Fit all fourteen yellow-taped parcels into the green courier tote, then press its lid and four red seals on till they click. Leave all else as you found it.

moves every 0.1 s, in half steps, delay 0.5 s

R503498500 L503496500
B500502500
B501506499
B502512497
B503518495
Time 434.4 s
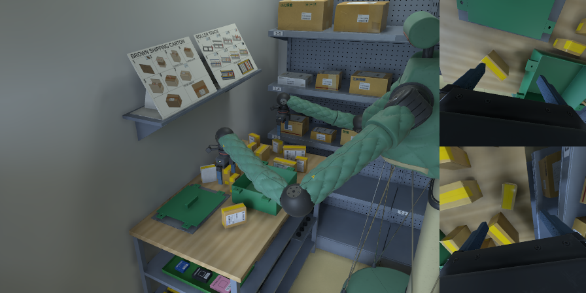C527 R593741774500600500553500585110e712724753 L499727616500600500553500585111e563686507

B504524494
B505530493
B506536492
B507541490
B508546489
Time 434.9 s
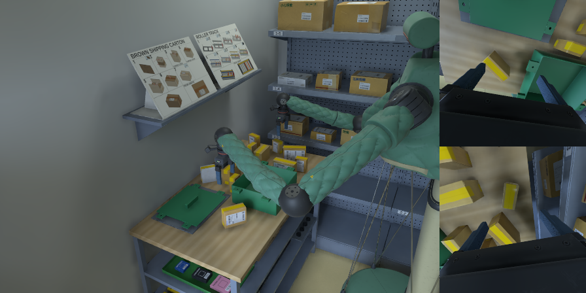C527 R591742773500600500554500584110e710724750 L497726615500600500554500584111e559686505

B508549488
B509553488
B510557487
B510559486
B510562485
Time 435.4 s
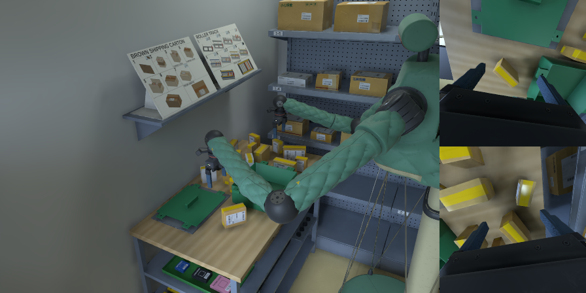C527 R584741762500600500557500582110e702724736 L484727608500600500557500582111e543686496

B511562485
B511562486
B511562486
B510561485
B510560485
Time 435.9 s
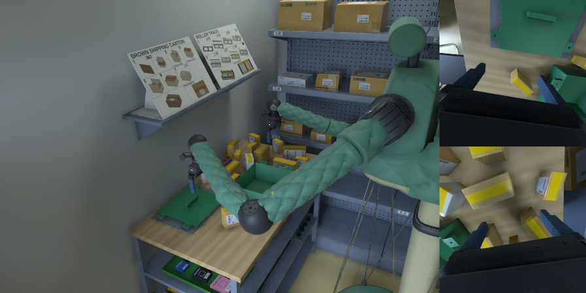C527 R572741747500600500560500580110e688724715 L465727598500600500561500580111e519686483

B510558486
B510556487
B509552488
B508549489
B507543490
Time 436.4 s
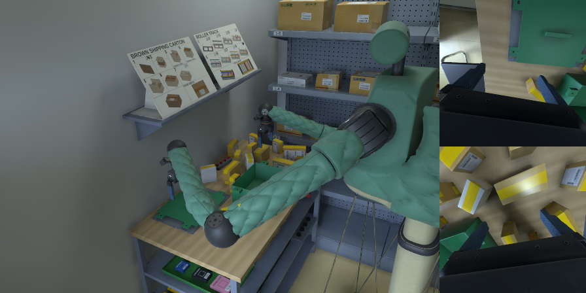C527 R558741731500600500565500576110e673724693 L444727588500600500565500576111e491686471

B507539491
B506534492
B505528493
B503522495
B502516497
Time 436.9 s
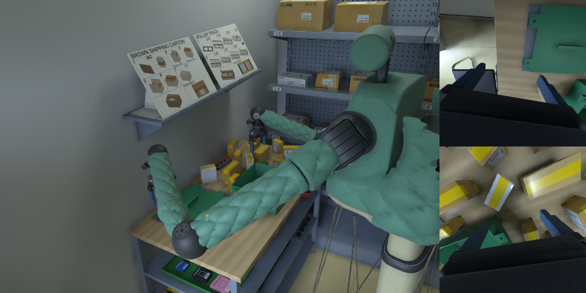C527 R545741718500600500568500574110e659724676 L425727580500600500568500574111e468686461

B502510497
hold
hold
R503498500
hold
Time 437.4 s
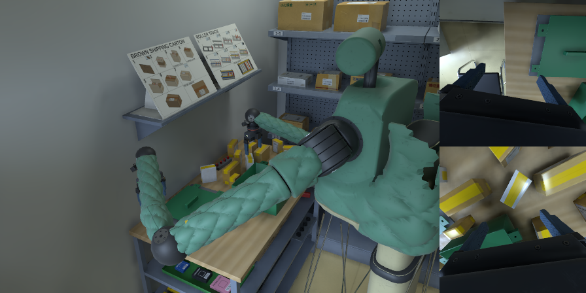C527 R539741712500600500569500572110e652724667 L416727576500600500569500572111e456686456

hold
hold
hold
hold
hold
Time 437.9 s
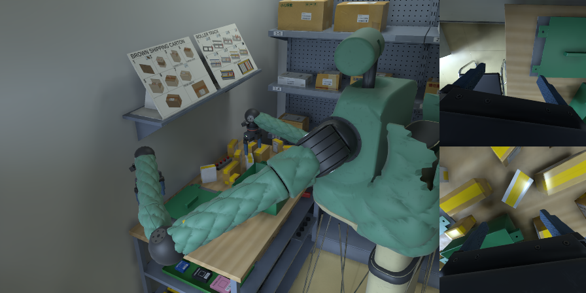C527 R539741712500600500569500572110e651724666 L415727576500600500570500572111e455686456

hold
hold
R502496499e485502503 Le497510517
Re483506504
Re485510506 Le495516518
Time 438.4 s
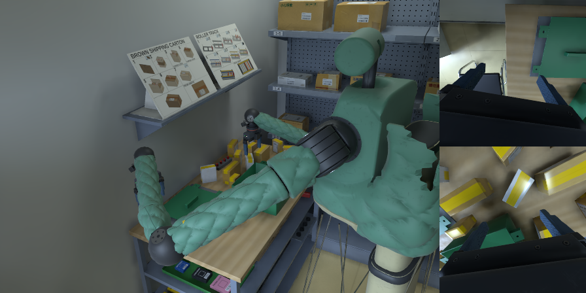C527 R539741712500600500569500572110e651724666 L415727576500600500570500572111e455686456

R503496500e485510506 L503494500e495516518
Re483514507 Le495520518
Re483518507 L504494499e494522516
Re482520510 Le493526517
Re481520511 Le494528519
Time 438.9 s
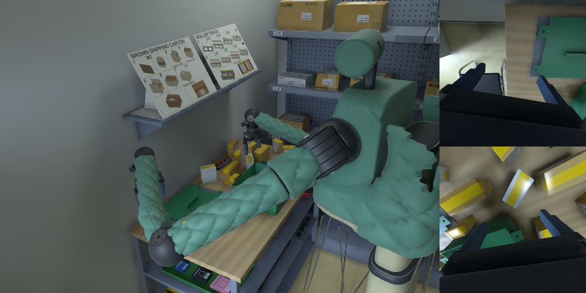C527 R539741712500600500569500572110e650726667 L415727576500600500570500572111e455687456

Re484518516 Le492530520
Re492510527 L502494499e492530520
Re498504536 Le492534520
Re500500539 Le492534520
Re499500537 Le491534521
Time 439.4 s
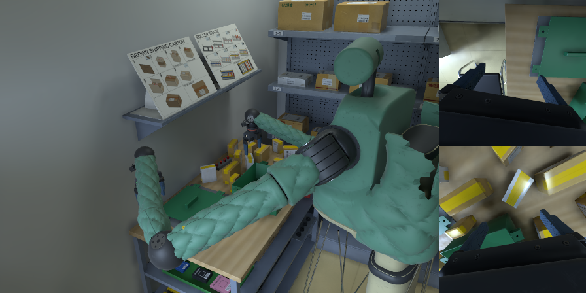C527 R539741712500600500569500572110e649730668 L415727576500600500570500572111e454691457

Re498500536 Le491534521
Re498500536 Le491534521
Re497500534 Le492536523
Re497500531 Le492534523
R504496499e496500529 Le492534523
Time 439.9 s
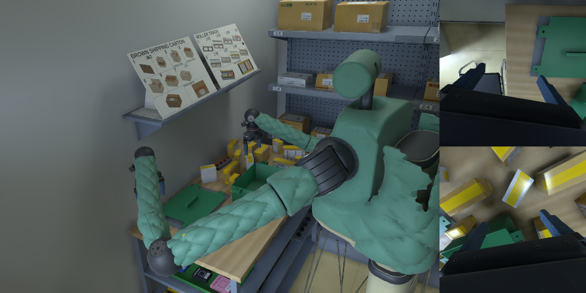C527 R539741712501600500569499572110e650733675 L415727576500600500570500572111e452698458

Re495500528 Le492534523
Re494502526 Le492534523
Re493502525 L503496500e492532523
Re492502523 Le492532523
Re491504521 Le493534525
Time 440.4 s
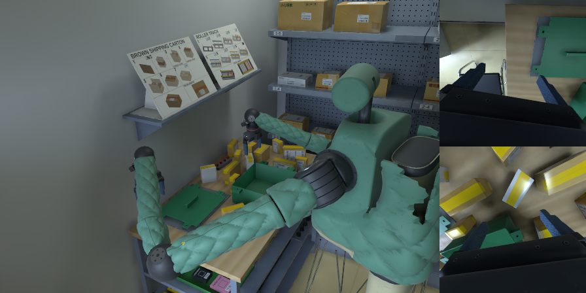C527 R539741712500600500569500572110e653733685 L415726576500600500570500572111e450707459

Re489506520 Le493534525
R503498500e488508518 Le493532525
Re487510516 Le492532523
Re488510514 L503498500e492530523
Re488506511 Le493524522
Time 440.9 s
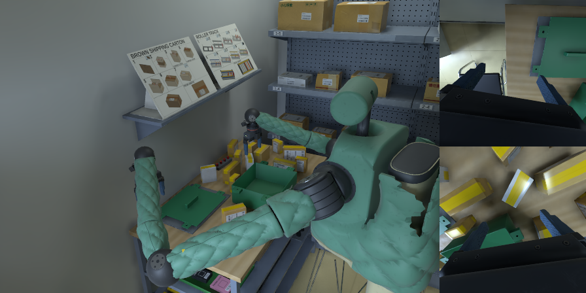C527 R539741712500600500569500572110e654733691 L415726576500600500570500572111e448714462

Re489504508 Le495514518
Re490504507 Le495508513
hold
Re490502502 Le496506512
R502500499
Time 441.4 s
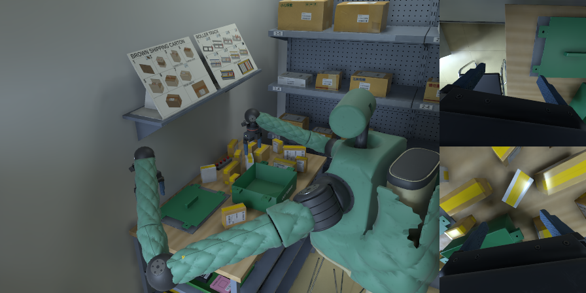C527 R539741712500600500569500572110e654735695 L415727576500600500570500572111e447720464

hold
hold
hold
R517498496500498500500e510486508 L514498485e498488490
R531498493500498500492e535468515 L525498470e498470462
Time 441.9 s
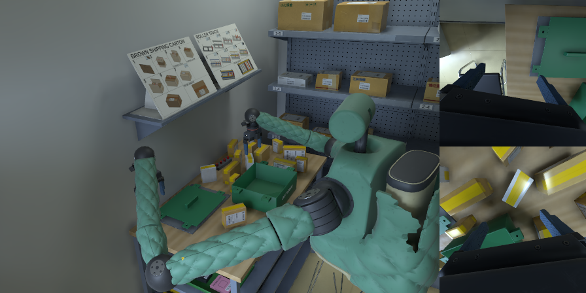C527 R539741712500600500570500572110e654735697 L415727576500600500570500572111e446721464

R558494486500496500500e567450519 L542496441e500444424
R578494479501492502485e590438517 L551494420e508424397
R596494474500490500500e608424515 L552494400e519418381
R604496474498490501494e613416508 L545496390e530436383
R604498474498492501500e610440496 L533498387
R602500475498492501493e600464486 L524500385
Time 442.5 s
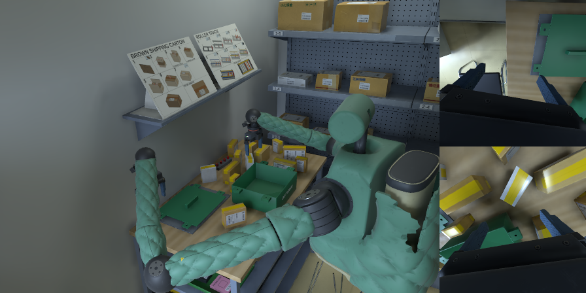C527 R542741711501600500569499573108e663729699 L418727573500600500570500572111e446715454

R599498474497490500500 L520500386
R602498475497490500494 L520498383
R599498474500492500500 L522496382
R589496477500492500500 L523494383
R569498483 L522498385
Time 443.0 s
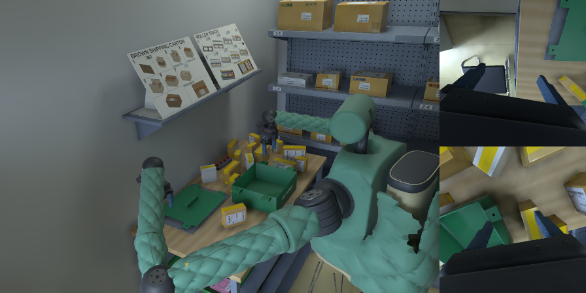C527 R567741704500600501563499578082e693712700 L429726546500600500570500572111e455698422

R544498489497496500500 L520498386
R521500495 L519498389
R507500500500498500497 L518498397
R503498500500500500497 L515498421e563460451
L512498448
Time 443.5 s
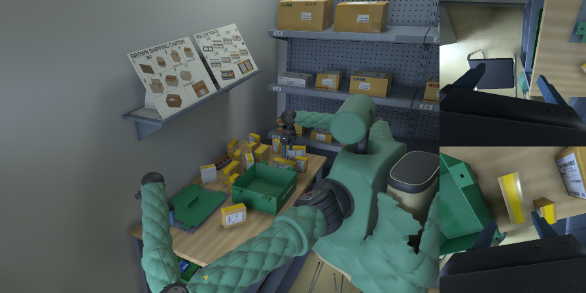C527 R589740698500600501557500582076e714705693 L433727519500600500570500572111e469686399

L506496474
L503498490
hold
hold
hold
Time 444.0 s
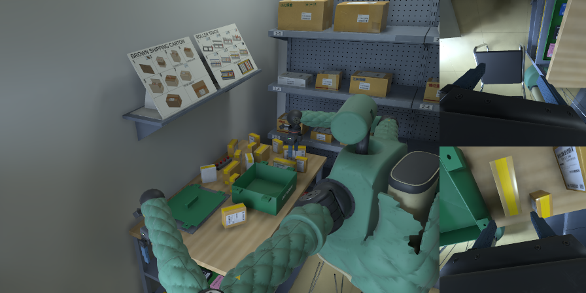C527 R595740697500600500555500583073e720702691 L438727492500600500570500572111e493668377

hold
hold
hold
R504498499 L504494499
hold
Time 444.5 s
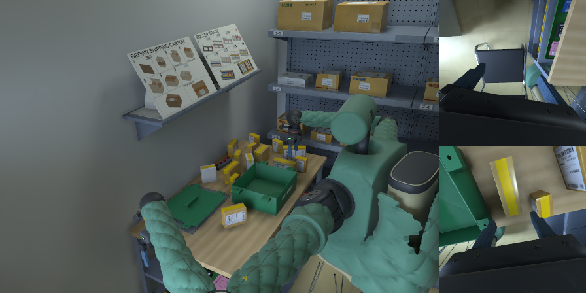C527 R594740697500600500555500583073e720702691 L438727489500600500570500572111e494668376

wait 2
R495506503
R487516509
R474534518
R467550523502502499500
R468564520
R479566515
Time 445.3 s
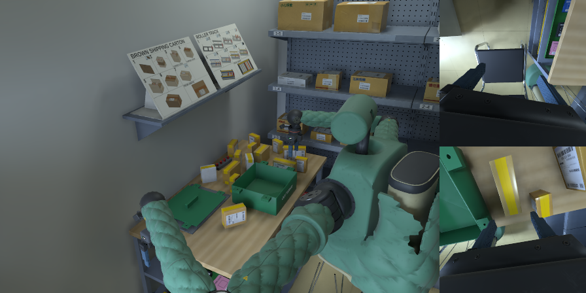C527 R595740697500600500555500583073e720702691 L439726489500600500570500572111e494668376

R491552509
R500534503
R502516499
hold
hold
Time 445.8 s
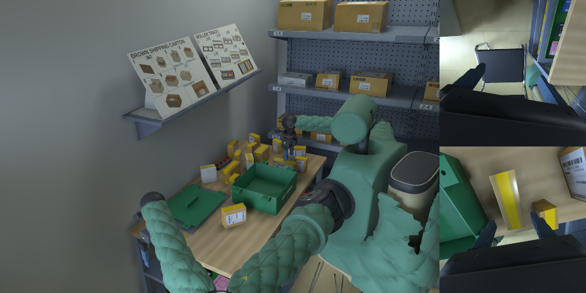C527 R587752701501600500556500583073e712709693 L438726490500600500570500572111e494668376

R501498502500500500464
hold
hold
hold
hold
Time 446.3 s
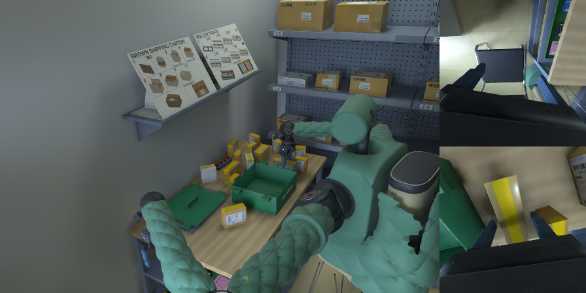C527 R587759702500600500556499583073e712711693 L439726489500600500570500572111e495667376

hold
hold
hold
R502482499e493492505
R502460499
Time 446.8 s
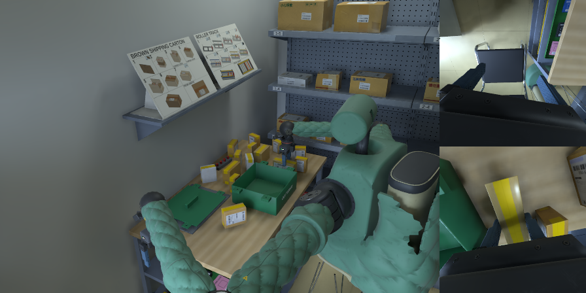C527 R587759702501600500556499583049e712711693 L438726489500600500570500572111e494667376

R503428500
R502406499
R502390499
R498392497500504500500
R489410491501514502500
R477432484500522503500
R469462480501530504500
R464476476501536504500
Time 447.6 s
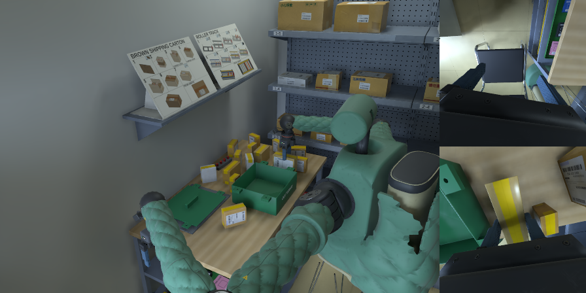C527 R586744702500600500556499583049e711706695 L439726489500600500570500572111e495667376

R462488473502540503500
R463494475501538504500e458510513
R463498475501538504500
R463498475501538504500
R463500475501538504500
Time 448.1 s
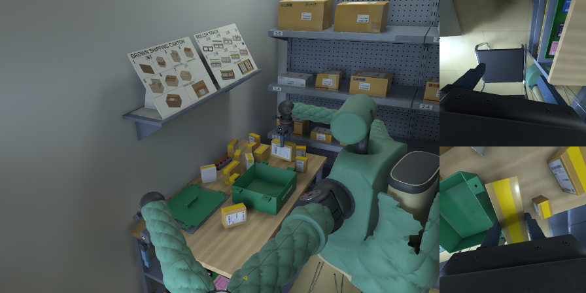C527 R581727699499600501570500572049e702705698 L438726489500600500570500572111e494667376

R461500476500540507500
R460500474500540507500e461496510
R463500475499538506500e459482512
R463498475499538506500
R463498475499538506500
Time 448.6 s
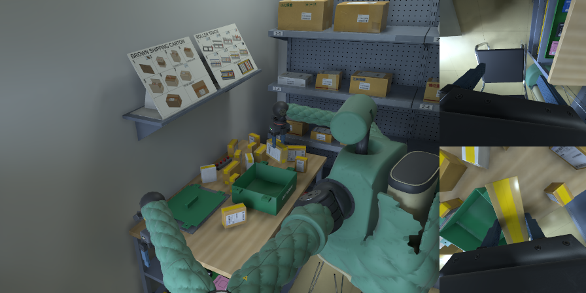C527 R571726692496600503590502544049e692708701 L438726489500600500570500572111e495667376

R463500475499538506500
R464500476499536506500
R463500475499538506500
R463498475500538507500
R462500473499538508500
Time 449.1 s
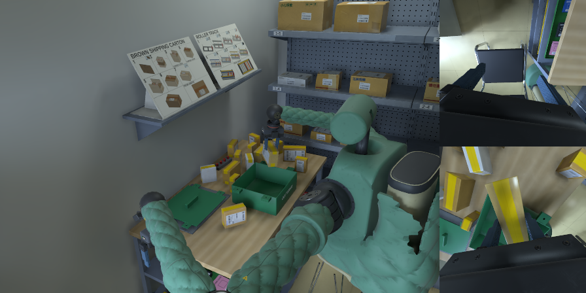C527 R560727686493600504599507510049e682708703 L438726489500600500570500572111e495668376

R463500475497538507500e456498504
R464498476497536507500e457482505
R468496479497534507500e459484504
R477498482499524506500e467500501
R488498489500516503500e473506500
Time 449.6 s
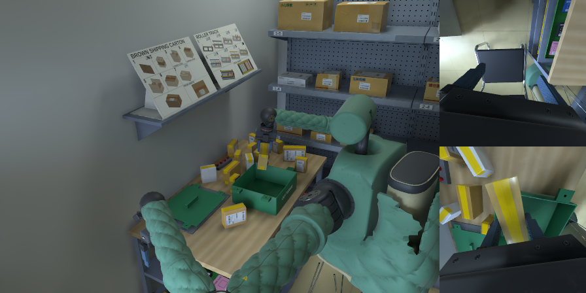C527 R549727680490599507596512476049e671712704 L438726489500600500570500572111e495667376

R495496496500508503500e483500500
R499498498498504501500
hold
hold
hold
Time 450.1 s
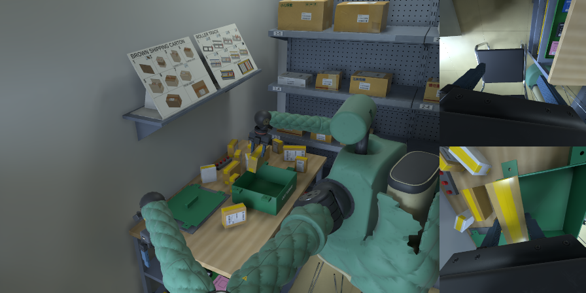C527 R541728674487599508585515450049e663709705 L438726489500600500570500572111e495667376

R503496500
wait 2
R503510500
R503526500
R503550500
R503566500
R503578500
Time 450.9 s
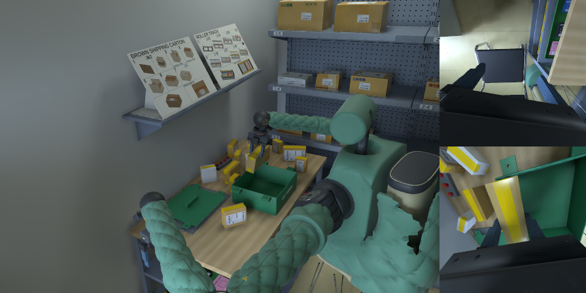C527 R540728674487599508584515448049e663709705 L438726489500600500570500572111e495667376

R503580500
R502576506
R501564509e505522494
R501544509
R502528506501500502510
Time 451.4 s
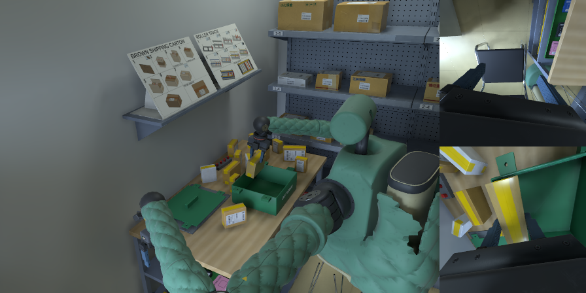C527 R540740674487599508584515448049e665715703 L438726489500600500570500572111e495667376

R501510502501500502506
hold
hold
hold
hold
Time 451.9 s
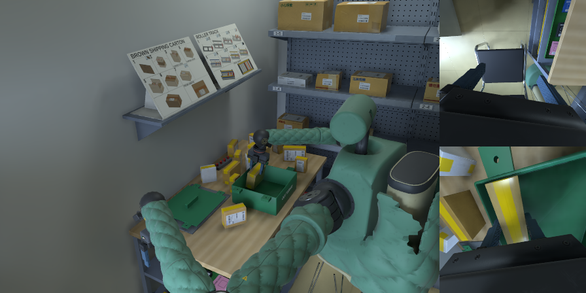C527 R539757676487599508584515448049e668721702 L438726489500600500570500572111e495667376

R503484500
R503466500
R503440500
R497426502499500498503
R477428509498500497500
R453446516497500495505
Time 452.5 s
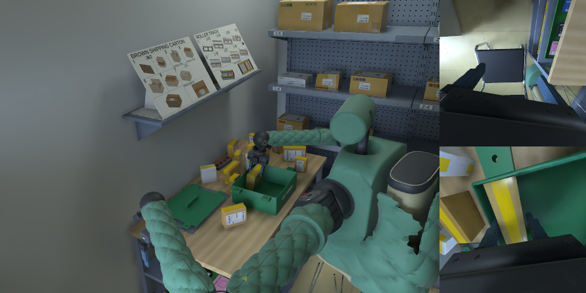C527 R539758676487599508584516448055e668721702 L438726489500600500570500572111e495667376

R426470523495500493500e406488502
R411490530496500491505e396492498
R405500532496500491500e389496492
R405500532494500492504e390500487
R409500530494500492500e391494484
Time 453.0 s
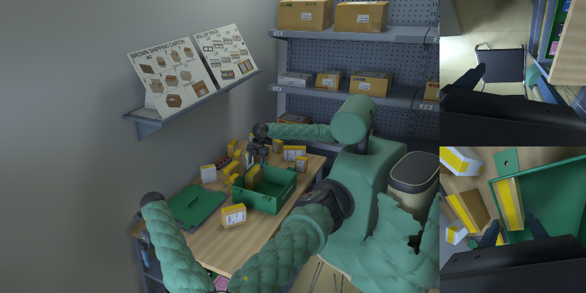C527 R538744676488599508584515448058e664716703 L439726489500600500570500572111e495667376

R419498527495500493500
R437498522498500494500
R462498515
R483500507500500500500
hold
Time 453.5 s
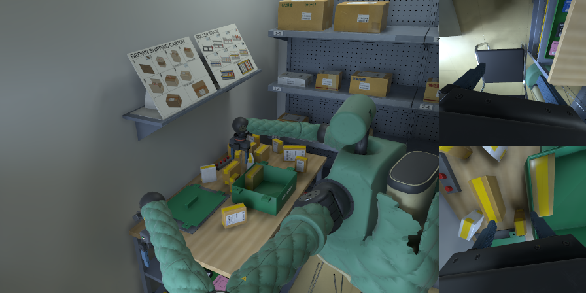C527 R513741685496600502585504447073e634714702 L438727489500600500570500572111e495667376

hold
hold
hold
R506506508
R511516516
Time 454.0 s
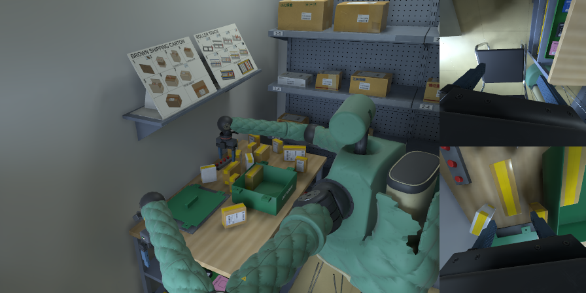C527 R500741689500600500585500447073e624712700 L438727489500600500570500572111e495667376

R520532528
R525548536
R524562537500498500500
R518564526
R509552513e501520494
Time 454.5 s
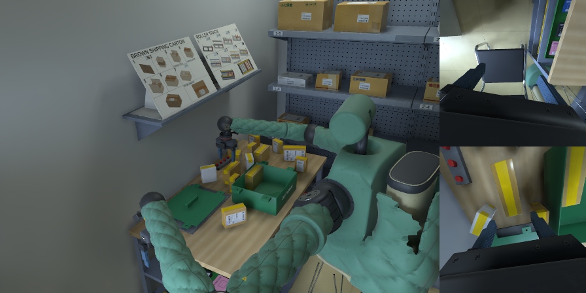C527 R501743690500600500585500447073e625713700 L438727489500600500570500572111e495667376

R505532504e495510496
R503516500
hold
hold
R503496500500500500464
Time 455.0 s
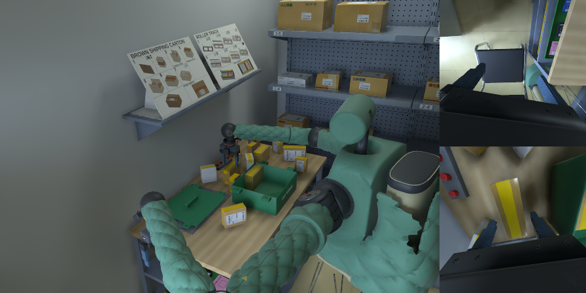C527 R505758697500600500585500448073e631719700 L438726489500600500570500572111e495667376

hold
hold
hold
hold
hold
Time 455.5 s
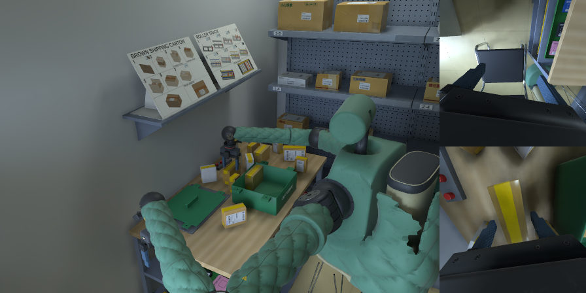C527 R505760698500600500585500448071e631719700 L438726489500600500570500572111e495667376

R503482500
R503464500
R502432499
R503410498
R503388498e477452506
R504386495e482432510
R509400479501500502500e494426512
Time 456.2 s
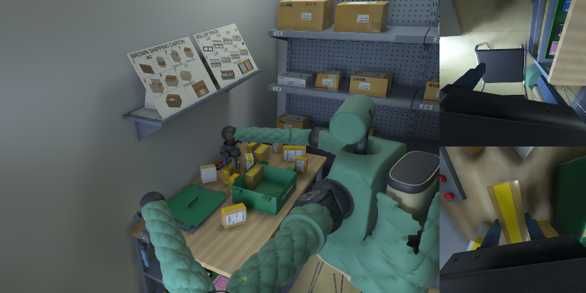C527 R505758698500600500585500448049e631718700 L438726489500600500570500572111e495667376

R519422457502500503500e501448509
R530452428503502505500e511484505
R534480410503502508500e517506503
R538498398504500509500
R540502396504500509500
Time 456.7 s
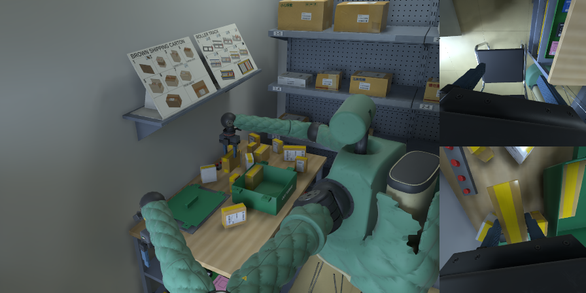C527 R505735697500600500585500448049e630704702 L438726489500600500570500572111e495667376

R540504394503500508500
R538504395503500508500
R538504400505500507500
R535502407505500507500e490510497
R528500432503500505500e492504499
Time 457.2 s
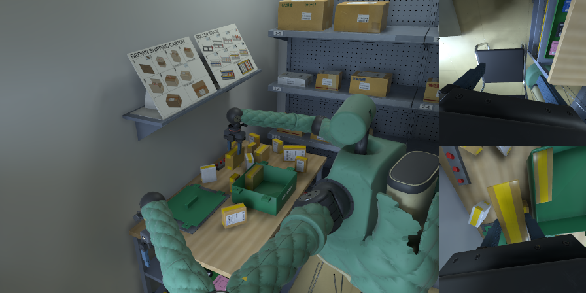C527 R513727676494600504585508448049e636704704 L438726489500600500570500572111e495667376

R518500456501500504500
R509498479
R506498491
hold
hold
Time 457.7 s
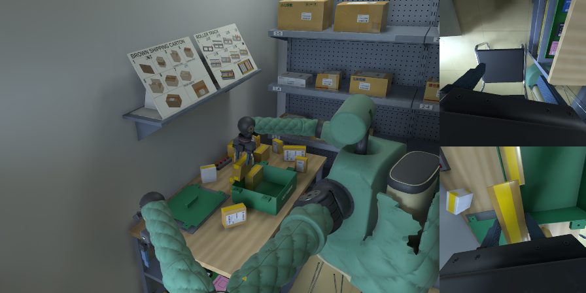C527 R521729651487599509584515448049e636706703 L438726489500600500570500572111e495667376

hold
hold
hold
R504510499
R504526499
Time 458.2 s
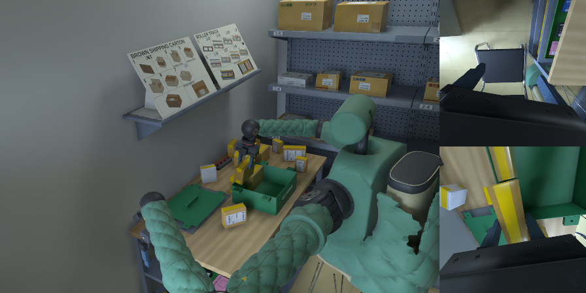C527 R523729647486599508584516448049e636707703 L438726489500600500570500572111e495667376

R504550499
R503568500
R503578500
R503580500e510538493
R500572503e504532492
R498562504e501530492
R498548504e497524492
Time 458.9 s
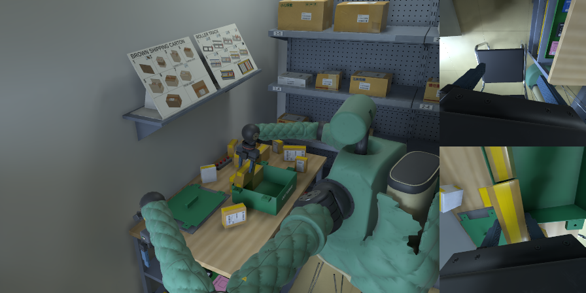C527 R523739647486599508584516448049e638712703 L438726489500600500570500572111e495667376

R500530503501500502510
R501510502501500502506
hold
hold
hold
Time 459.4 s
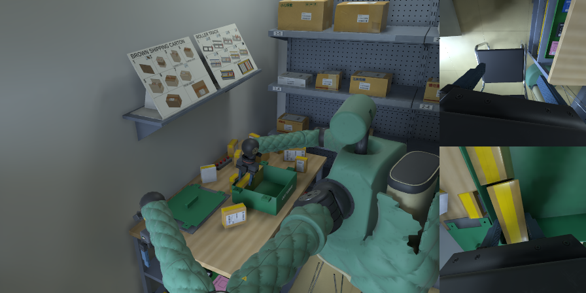C527 R522757648486599508584516448049e640720701 L438726489500600500570500572111e495667376

hold
R503484500
R503464500
R503436500
R503420508500498500500
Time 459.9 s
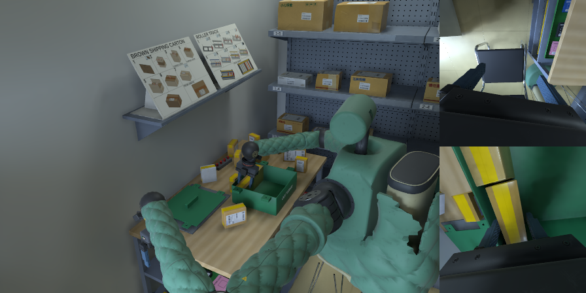C527 R522758648486599509584517448055e641721701 L438726489500600500570500572111e495667376

R506424530500492497500
R514442554499486496504
R519468582500480493500e535468512 L503496500
R522486602499474491506e541472510
R524496608499472491500e542482507
R523498609499472491500e538488505
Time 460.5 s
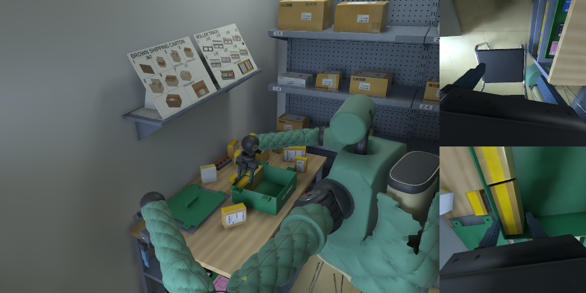C527 R522746649486599509584517449055e640714702 L438726489500600500570500572111e495667376

R523498606497472492500e532486504
R524498610497472492504e529486504
R524498610498472494500e524488503
R521496607500472493500e514488502
R522496604498472494500e511488502
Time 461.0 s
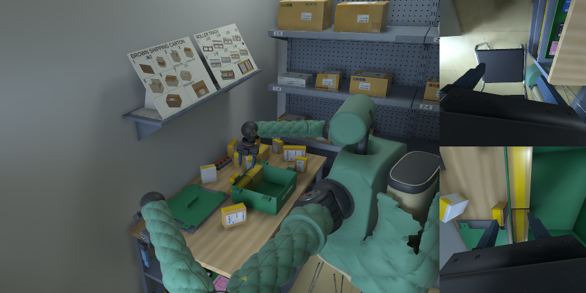C527 R527740672491599506594510467061e651708705 L438726489500600500570500572111e495667376

R521498593498474494503
R517498573499482496500
R512498548500488497500
R506498523
R503496508500498500500
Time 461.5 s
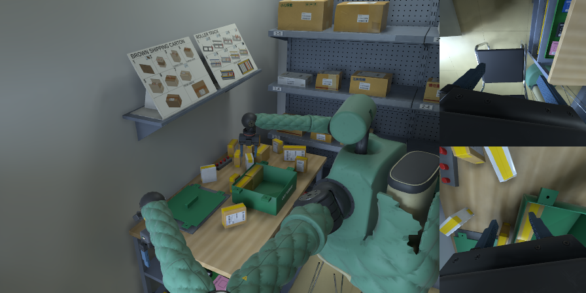C527 R532740700497600502600503492065e659704706 L438726489500600500570500572111e495667376

hold
hold
hold
R503506508
R503518518
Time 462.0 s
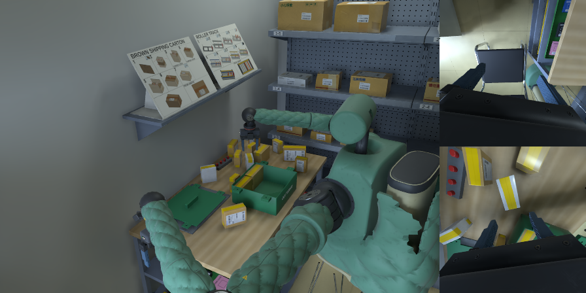C527 R535740714500600500600500504068e660703706 L438726489500600500570500572111e495667376

R503536532
R502550540
R500564539
R501564529e488522496
R503554518
